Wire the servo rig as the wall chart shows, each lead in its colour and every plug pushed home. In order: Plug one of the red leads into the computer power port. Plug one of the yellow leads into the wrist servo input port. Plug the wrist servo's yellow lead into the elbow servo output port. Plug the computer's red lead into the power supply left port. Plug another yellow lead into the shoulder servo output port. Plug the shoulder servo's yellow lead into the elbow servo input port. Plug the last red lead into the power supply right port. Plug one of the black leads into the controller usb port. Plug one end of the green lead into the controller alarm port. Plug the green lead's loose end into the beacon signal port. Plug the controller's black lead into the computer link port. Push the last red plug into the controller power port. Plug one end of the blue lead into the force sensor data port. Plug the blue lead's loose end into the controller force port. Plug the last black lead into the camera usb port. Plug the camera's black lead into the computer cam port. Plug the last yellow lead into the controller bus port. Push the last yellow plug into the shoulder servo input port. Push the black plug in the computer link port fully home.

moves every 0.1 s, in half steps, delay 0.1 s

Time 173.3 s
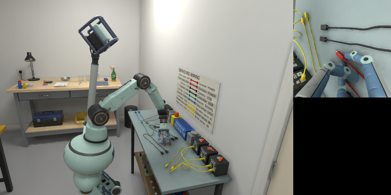C518 R540694559503580439496561579025t500528602i515507646m485507646e493575568

Ri500507502m499507502
Ri501508503m499508503
hold
Ri491495499m509495499
Ri483490490m517490490
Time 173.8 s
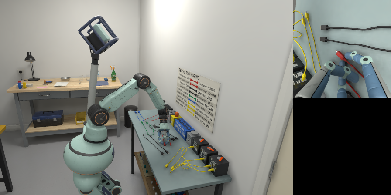C518 R540694559504579439496561579025t500528602i514508647m485508647e493575568

hold
Ri488495492m512495492
Ri489499494m511499494
Ri490500495m510500495
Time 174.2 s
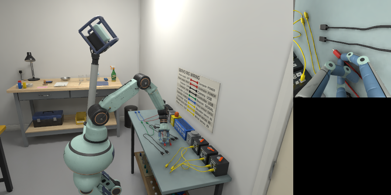C518 R540694558503579439496561579014t500528602i508500643m492500643e493576568

hold
Rt500500498
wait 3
Ri489498494m511498494
Rt500500501i484495489m516495489
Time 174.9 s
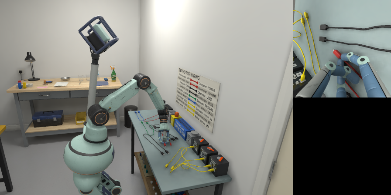C518 R540694558503579439496561579014t500528600i508500643m492500643e493576568

Rt500500502
hold
Ri484498491m516498491
hold
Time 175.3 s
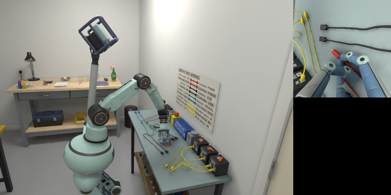C518 R540694559503580439496561579014t500528602i508498642m492498642e493576568

Rt500500498i485498491
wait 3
R499472507503494501500
R499442516506486499500
R500426525509478500500
